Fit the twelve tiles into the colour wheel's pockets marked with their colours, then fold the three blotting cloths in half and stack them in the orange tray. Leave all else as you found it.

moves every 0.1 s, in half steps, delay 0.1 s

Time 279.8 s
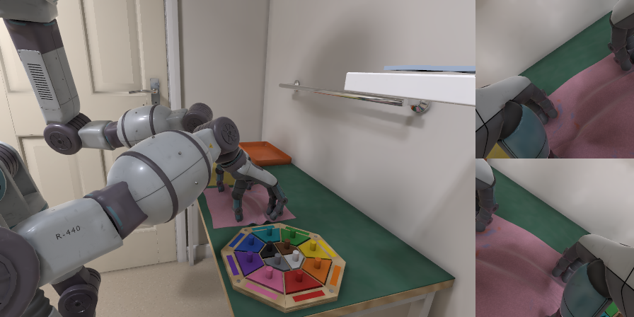C518 R515590411500600501596499528071t521513654i530604654m505604654e430551305 L501589456501600501404501472072t521488654i530396654m506396655e362552469

Rt500509500i500491500m500492500 Lt500493499i500509500m500510499
Rt500512500i500489500m500488500 Lt500490499i500510500m500504500
Ri500488500m501488500 Lt500489500i500511500m500498500
Rt501511500i500488500m500489500 L498506500t500490500i500512500
Rt501511500i500488500m500490500 Lt500491500i500512500
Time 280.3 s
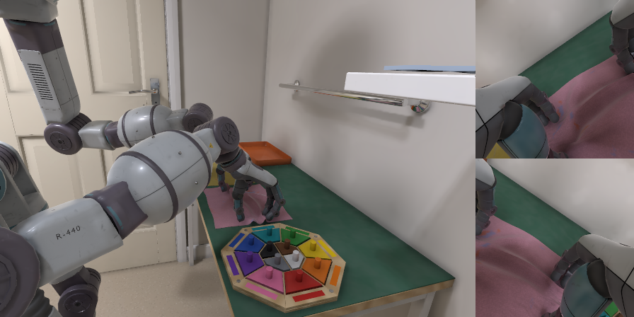C518 R515590411500600501596499528053t521519654i530593655m506592654e430551305 L501590456501600501404501472054t522477653i530407655m506399654e362552469

Rt501511499i500487499m500489500 L500508500t500491500i500513500
Rt500512499i500493499m500495500 Lt500491500i500507499
R502506498t500514499i500494500m500495500 L496510498500500502500t500492500i500509499
Rt500513499 Lt500499499i500508498m500503500
Rt501506499i500497500 L498508500t501490497i500513497m500507499
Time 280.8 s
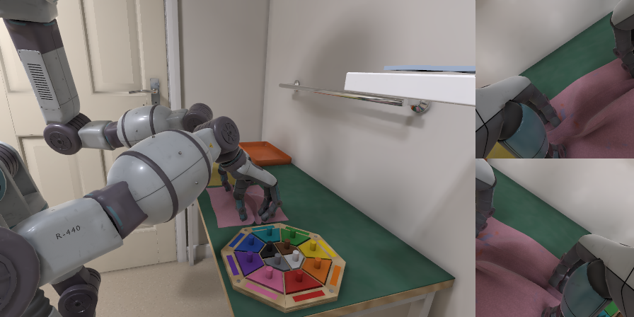C518 R515590411500600501596500528031t521529654i530580655m506580654e430551305 L501590456501600500404501472037t521465653i530418655m506397654e362552468

Rt502515496i500490497m500493498 Lt502482494i500517495m500511499
R502506500t502522494i500484495m500490497 Lt502480494i500515495
Rt502520495i500487496 Li500510497m500509499
Rt501510497 L496508500t501493498i500506499m500508499
R498502500t500502500i500498500m500498500 Lt501494498
